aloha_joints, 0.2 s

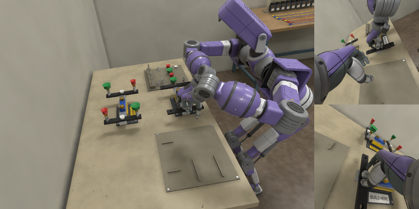R joints 127 9 -90 105 60 -102 107, 499 62 87, 0 0 -100, 97 -26 0, 22, tips 14 22 124, 15 74 125, 7 43 74, -10 41 65. L joints 135 65 -82 94 119 -79 -35, 506 247 196, 0 0 -100, -38 93 0, 42, tips 15 -18 124, 24 -75 126, 6 -75 125, -10 -40 66. Torso joints 348. Base. Camera 706 982 825, -5 -80 -60, -99 13 -9
[2.352, 1.135, -1.428, 1.648, 2.069, -1.377, -0.618, 0.44, 0.015, -0.018, 0.124, 0.024, -0.075, 0.126, 0.006, -0.075, 0.125, -0.010, -0.040, 0.066, 2.218, 0.164, -1.572, 1.830, 1.040, -1.776, 1.864, 0.23, 0.014, 0.022, 0.124, 0.015, 0.074, 0.125, 0.007, 0.043, 0.074, -0.010, 0.041, 0.065, 0.348, 0.000, 0.000, 0.000]

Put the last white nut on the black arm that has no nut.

[2.352, 1.135, -1.428, 1.649, 2.069, -1.377, -0.617, 0.43, 0.015, -0.019, 0.124, 0.024, -0.075, 0.126, 0.006, -0.075, 0.125, -0.010, -0.040, 0.066, 2.221, 0.164, -1.569, 1.830, 1.044, -1.779, 1.862, 0.23, 0.015, 0.021, 0.124, 0.016, 0.074, 0.125, 0.007, 0.043, 0.075, -0.010, 0.041, 0.065, 0.348, 0.000, 0.000, 0.000]
